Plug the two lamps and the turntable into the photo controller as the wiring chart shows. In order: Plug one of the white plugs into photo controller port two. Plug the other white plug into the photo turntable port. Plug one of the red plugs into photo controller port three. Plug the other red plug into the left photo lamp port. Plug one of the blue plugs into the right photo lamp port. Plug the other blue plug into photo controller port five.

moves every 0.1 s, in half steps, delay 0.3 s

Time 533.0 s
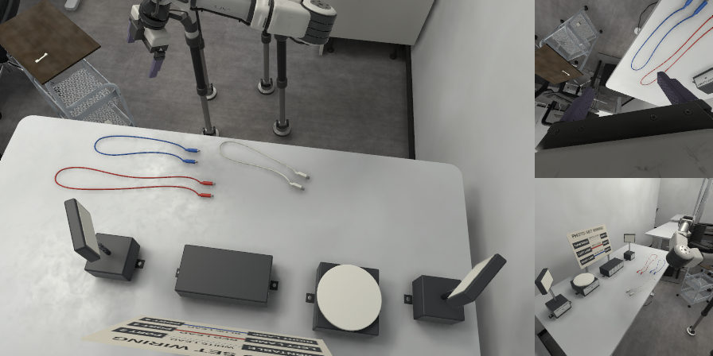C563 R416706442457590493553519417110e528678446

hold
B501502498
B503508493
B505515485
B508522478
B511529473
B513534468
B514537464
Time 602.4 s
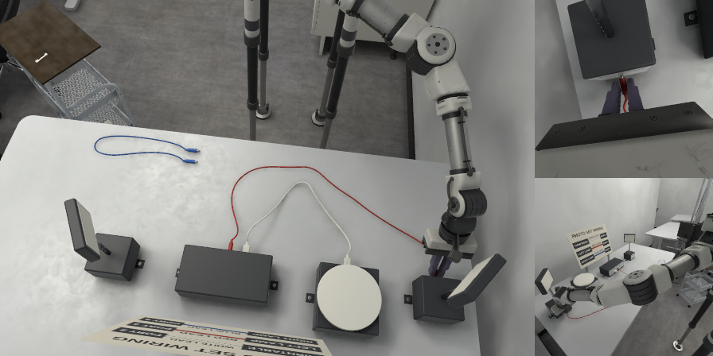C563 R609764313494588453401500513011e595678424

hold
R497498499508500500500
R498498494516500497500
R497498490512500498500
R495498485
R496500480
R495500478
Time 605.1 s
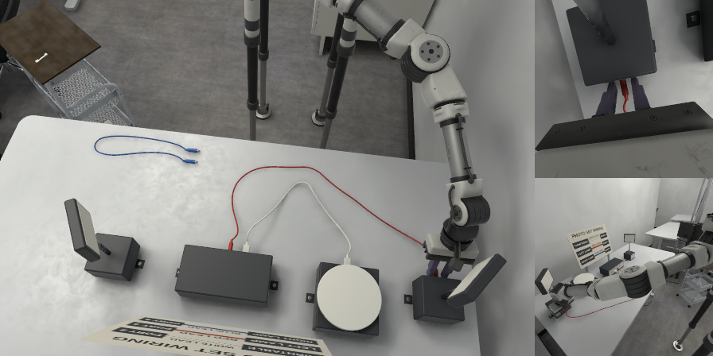C563 R608763312495591460401500513026e591678418

R502482514
R501494504
R500500500
hold
hold
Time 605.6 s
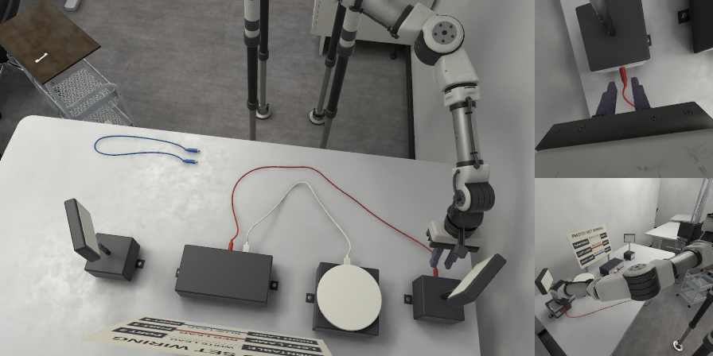C563 R609756317495591460401500512026e597671424

B499497500
B498493500
B496489500
B495484500
B494480500
B493476500
B491472500
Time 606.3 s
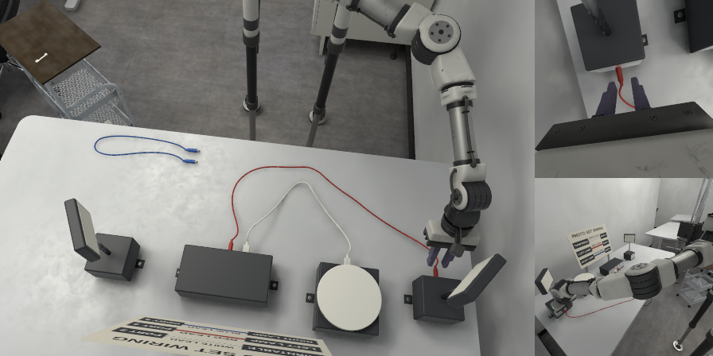C563 R607756318495591460401500512026e595671426

B490468500
B490466500
B489463499
B488461499
B487459500
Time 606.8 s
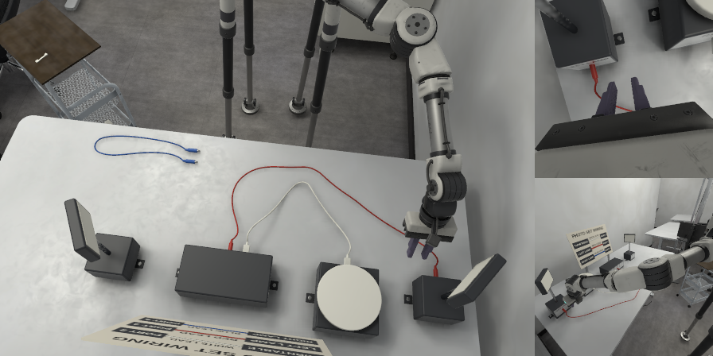C563 R594756324495591460401500512026e582671432

B487458500
B487457500
B487457500
B487457500
B487457500
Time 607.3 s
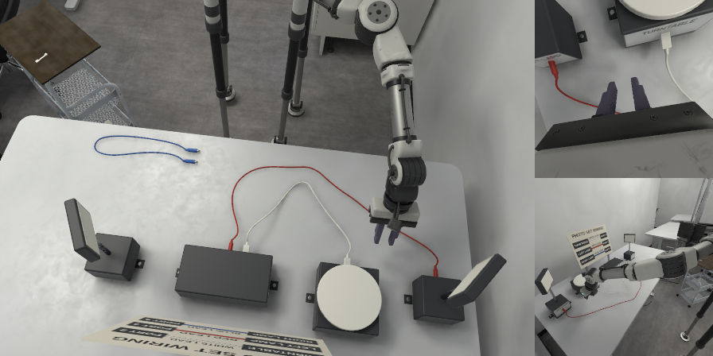C563 R573756333495591460401500513026e561671441

B487458500
B488460499
B488463499
B489466500
B490468500
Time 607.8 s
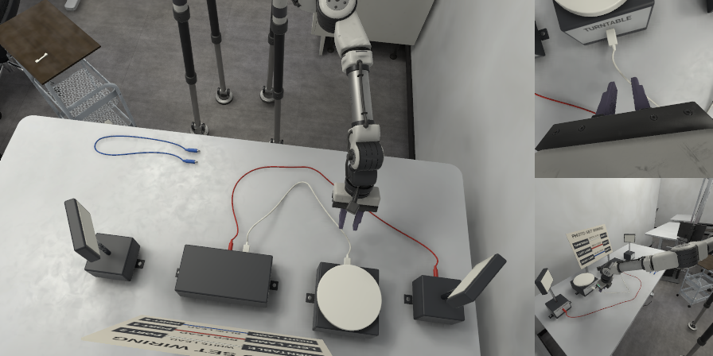C563 R551756343495591460401500513026e539671451

B492471500
B493475500
B494480500
B495484500
B496488500
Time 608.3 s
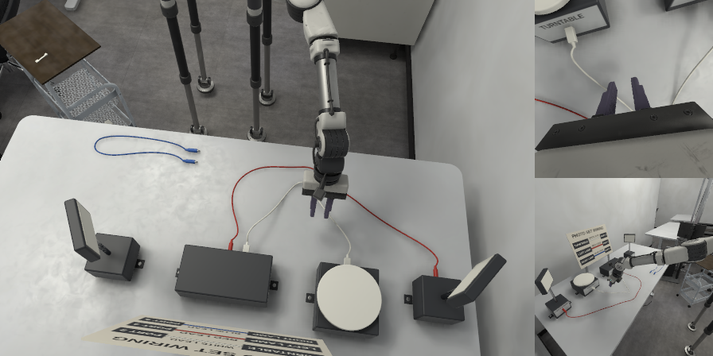C563 R533756351495591460401500513026e521671459

B497492500
hold
hold
hold
hold
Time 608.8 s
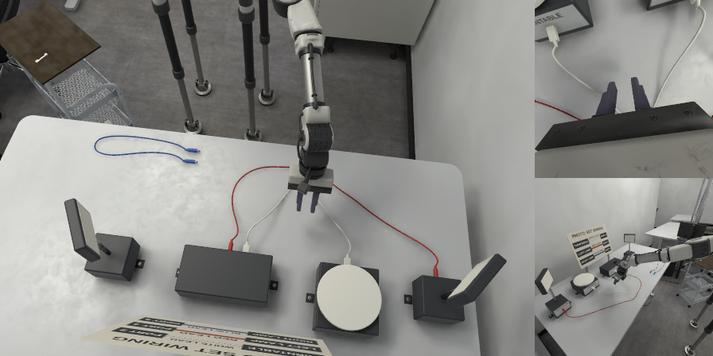C563 R525756355495591460401500513026e513671462

hold
R466488517500486500503
R431478534497472499500
R415474543497468499500e514404519
R416480545498466501500e499412504
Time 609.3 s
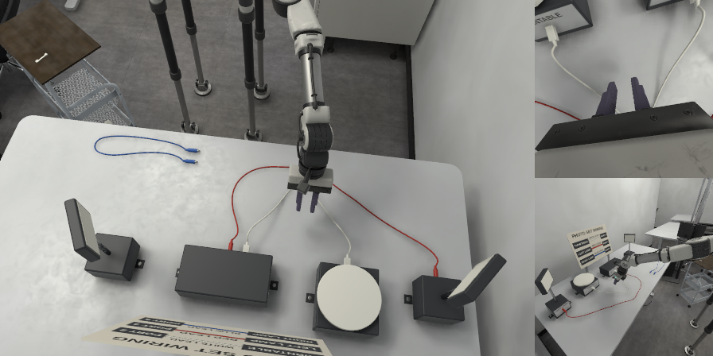C563 R525756355495591460401500513026e513671462

R417490543498460501500e497446503
R419498542498454501500e502492506
R420496540497450499500e503512501
R419498542497448499500e490510482
R415500543497448499500
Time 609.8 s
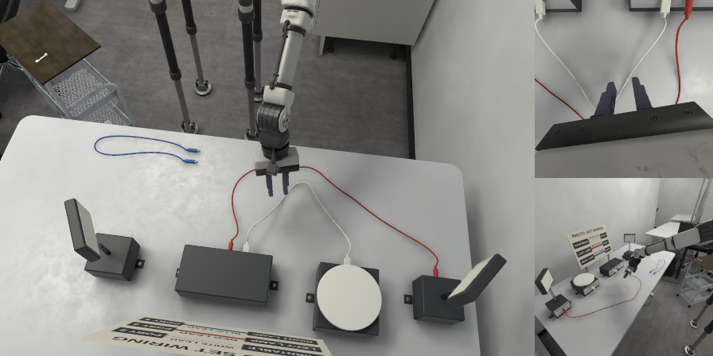C563 R504751366509590458402501482029e516651466

R414502546497448497500
R414500546497446497500e469514453
R412500548497446499500e460520445
R412502548497446499500e458524446
R414504548497448497500
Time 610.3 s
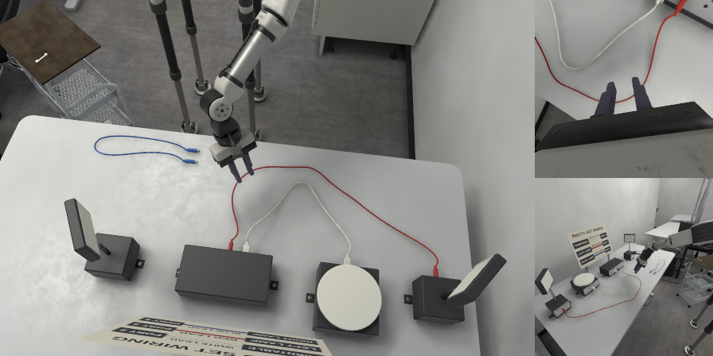C563 R482750378529589464421501439029e513654462

R416508545499452496500
R418512545499456498500e444540448
R423520541499462498500e446538456
R426524538499468498500e448542462
R430528537499472498500e447536464
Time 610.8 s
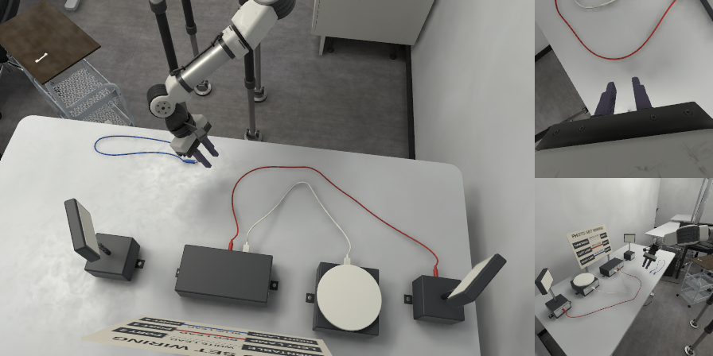C563 R461751390544587478454500411029e502662448

R432532536499476498500e443532465
R455520523499484498500e459520477
R482508510e485508492
Re497500499
hold
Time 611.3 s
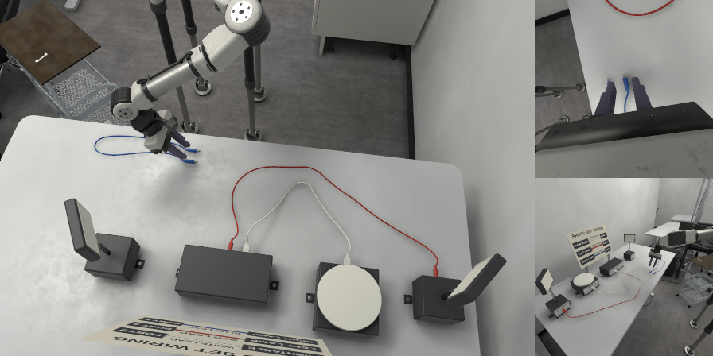C563 R439758402551586493487500401029e487671437

hold
hold
hold
R501500497
hold
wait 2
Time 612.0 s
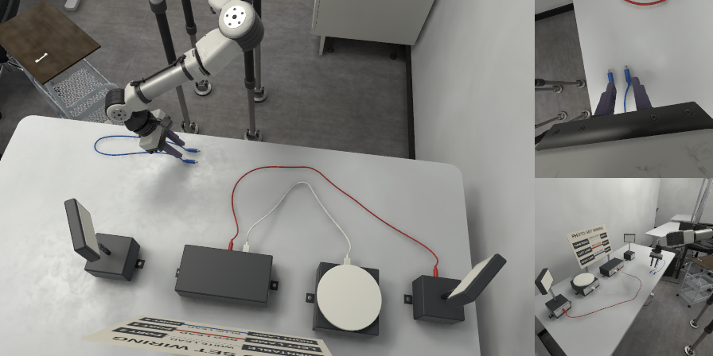C563 R437759403551586495490500401029e485672436

R510516497500500500497
R519534494
R522542491
R520540492500502500500
R515534493e501510502
R508528498
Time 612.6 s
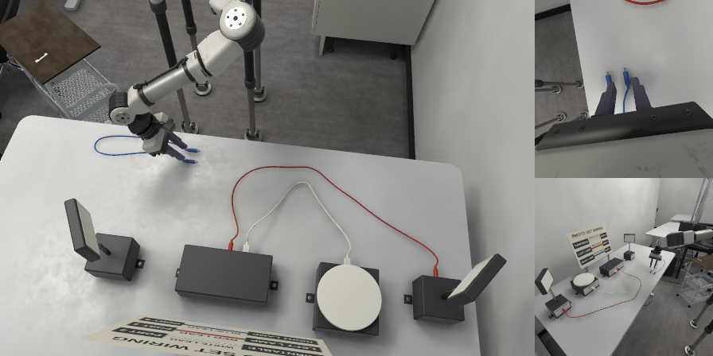C563 R439762402551586495490500401026e485674437

R501520497
R500516500
hold
hold
hold
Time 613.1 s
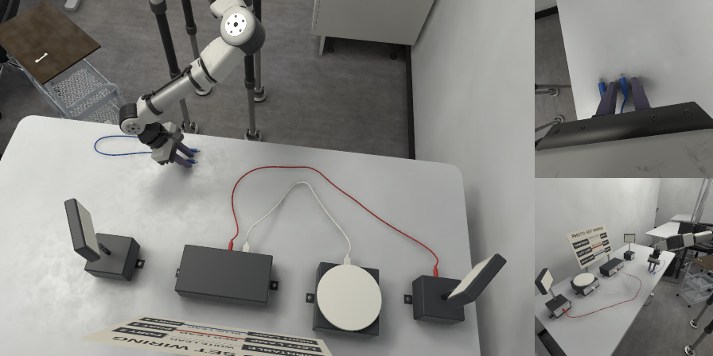C563 R442771400551586494489500401026e485678437

R501502502
R501500502501500502474
hold
hold
hold
hold
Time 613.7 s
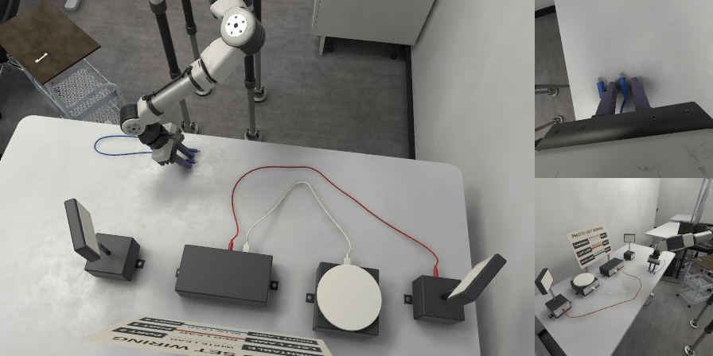C563 R442771400551586494489500401024e485678437

hold
R499494498
R496474493500504500500
R489452485500510500500e498466492
R480444471500524500500
R473448460500536500500
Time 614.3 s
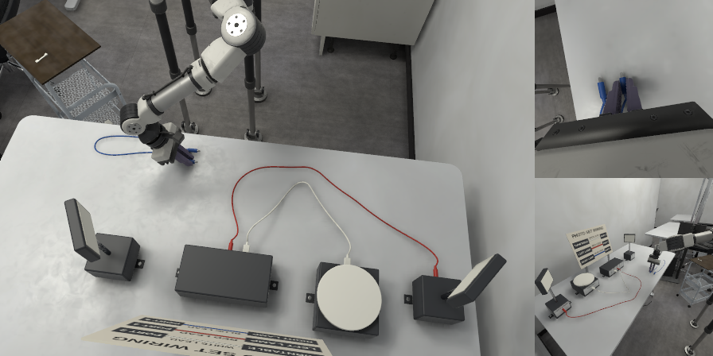C563 R442770400551586494488500401010e486678437

R468454451500546500500
R464458444499552498500e486458488
R459466444500554500500e479460486
R456476445500554500500e484468490
R454488445500554500500e487478492
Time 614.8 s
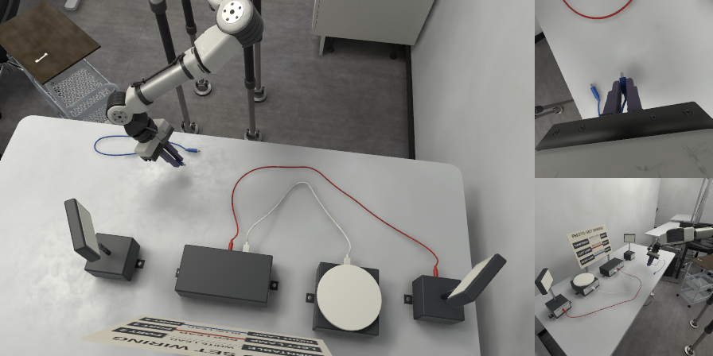C563 R435757390546586479459500409010e484668435

R452496446500556500500e487488492
R450500448500554500500e490492495
R450502448499554503500e492492496
R448504449499554503500e490498495
R448504449498554501500e490500495
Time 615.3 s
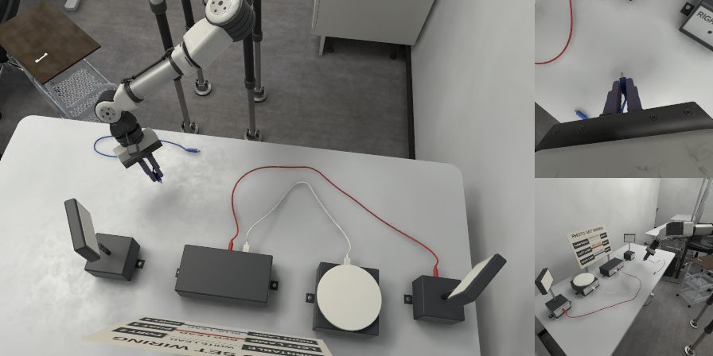C563 R423752376531586459419501441010e479661432

R451508450500554500500e490502495
R455510451500552500500e490502495
R467514447501542502500e483506493
R476520445501528502500e479514492
R486526442500520500500e474522491
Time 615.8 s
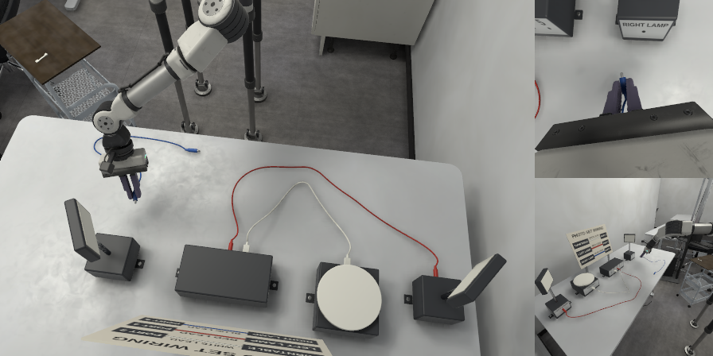C563 R410754364509586450401501483010e476660430

R492528446498516501500e474526491
R496518466498510501500
hold
hold
hold
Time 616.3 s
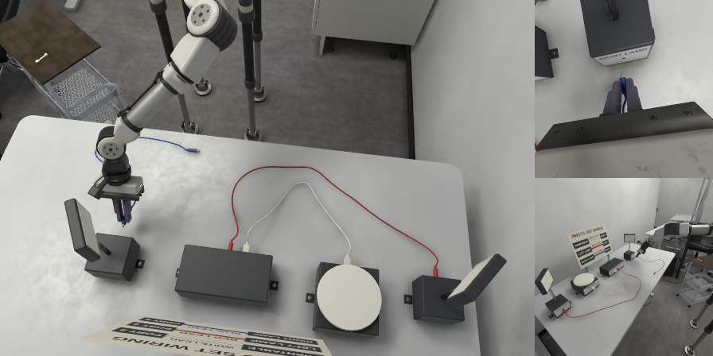C563 R403760348494586449401500512010e469665428

hold
hold
hold
R501502502
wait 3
R491510490501502502500
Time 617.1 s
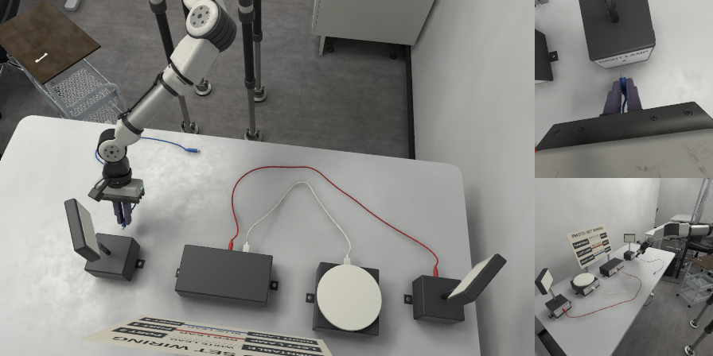C563 R403760347494586449401500512010e469666428

R483518480
R487514477
R493506477
R496500480
R499500484
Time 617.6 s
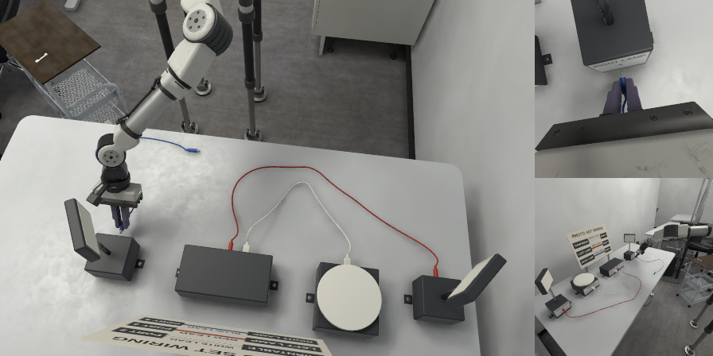C563 R401763345493586449401500513010e466668427

R498500486
R497500482
R496500480
R497500478e484500495
R497500482
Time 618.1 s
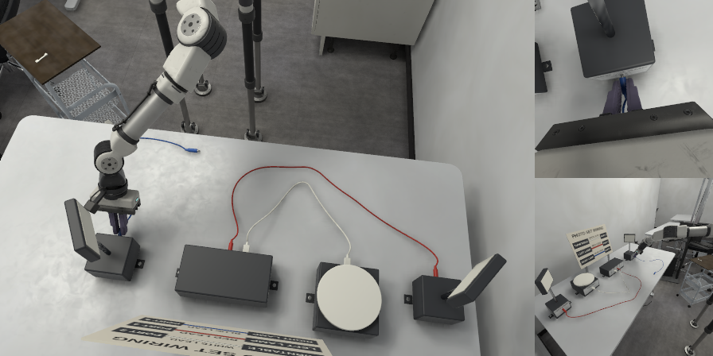C563 R401763341493586450401500513010e463670426

hold
hold
R498500494
R499500503
R499500504
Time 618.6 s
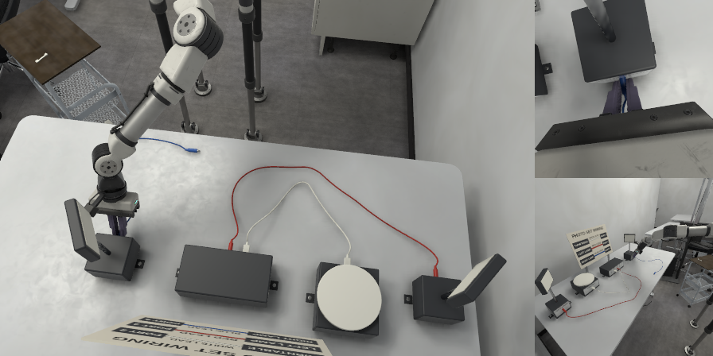C563 R400763340494587451401500513010e461670426

hold
hold
R497500499
R497500497502500499516
R498500494
hold
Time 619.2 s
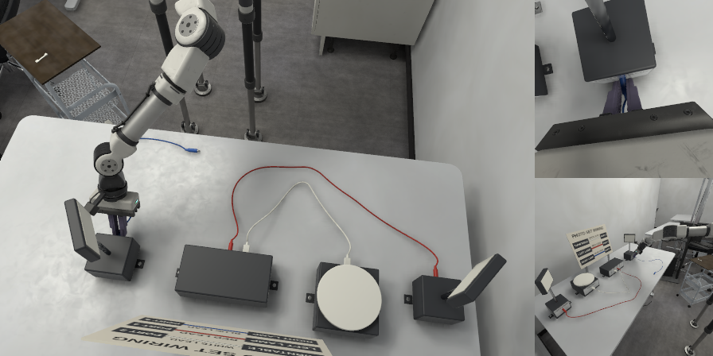C563 R400763340493586449401500513010e462670426

hold
R501498502
R502486512
R503474522
R503468524
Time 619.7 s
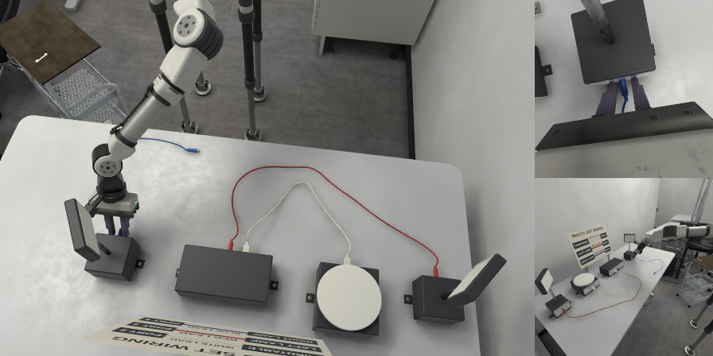C563 R400763339493586450401500513026e461670426

R501470525
R502482514
hold
R500500500
hold
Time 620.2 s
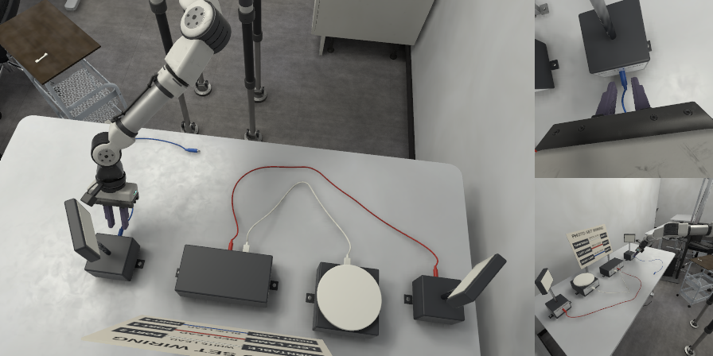C563 R401757344493586449401500513026e466665427

hold
hold
R520486536500484500500e521474506
R539472572500466500500e542458514
R549470583500456500500e543466516
R548482581500450500500e534478515
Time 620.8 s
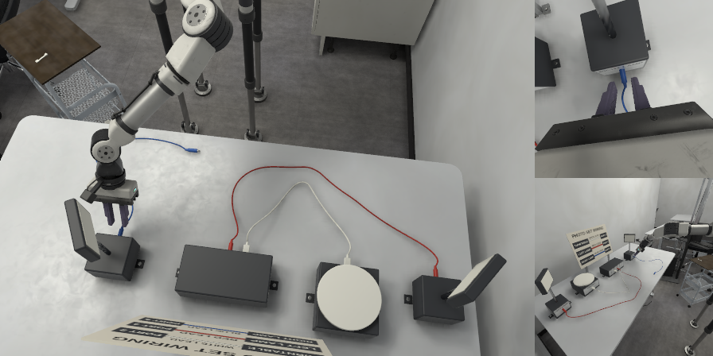C563 R401756345494586449401500511026e467664427

R546494580502446499500e522490510
R543498579502444499500e517498507
R543500579500444500500e510504505
R545502578500442500500e512506505
R545502578502442499500e510510505
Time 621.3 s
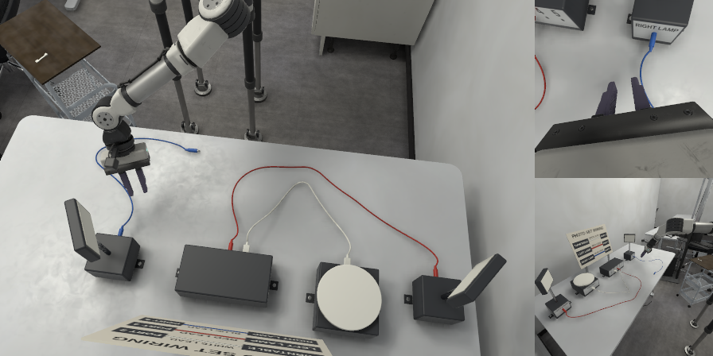C563 R414750367516586452405500468026e476657431

R541500579502442499500
R542504581502442499500
R541504579502444499500e519516509
R539516578502452499500e521520512
R538526576501458497500e523528514
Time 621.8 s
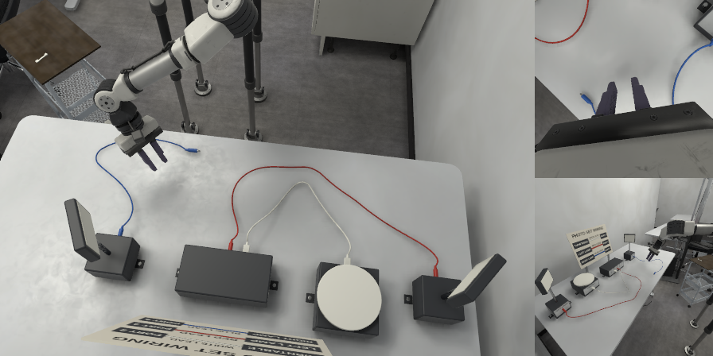C563 R426751388538586466435499424026e481659433

R538536574501462497500e524534516
R535538566500468500500e524530518
R521524542500482500500
hold
hold
